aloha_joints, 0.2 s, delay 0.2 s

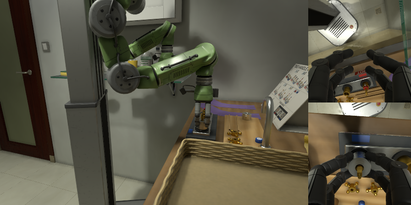R joints -14 -26 27 107 128 137 71, 337 -136 74, 0 0 -100, 33 94 0, 20, tips 19 -18 145, 18 18 146, -18 19 145, -18 -18 146. L joints -10 -59 55 122 75 -165 -50, 243 169 191, 0 0 -100, 70 71 0, 24, tips 18 20 147, 18 -20 147, -18 -20 147, -18 20 147. Torso joints 840. Base. Camera 92 -827 345, 8 96 -26, 100 -9 -1
[-0.173, -1.034, 0.962, 2.136, 1.304, -2.872, -0.875, 0.19, 0.018, 0.020, 0.147, 0.018, -0.020, 0.147, -0.018, -0.020, 0.147, -0.018, 0.020, 0.147, -0.239, -0.461, 0.463, 1.875, 2.231, 2.394, 1.236, 0.16, 0.019, -0.018, 0.145, 0.018, 0.018, 0.146, -0.018, 0.019, 0.145, -0.018, -0.018, 0.146, 0.840, 0.000, 0.000, 0.000]

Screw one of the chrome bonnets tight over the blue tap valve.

[-0.173, -1.034, 0.961, 2.136, 1.303, -2.872, -0.875, 0.19, 0.018, 0.020, 0.147, 0.018, -0.020, 0.147, -0.018, -0.020, 0.147, -0.018, 0.020, 0.147, -0.238, -0.390, 0.344, 1.947, 2.192, 2.448, 2.112, 0.04, 0.019, -0.009, 0.142, 0.018, 0.002, 0.139, -0.018, 0.003, 0.139, -0.018, -0.001, 0.139, 0.840, 0.000, 0.000, 0.000]
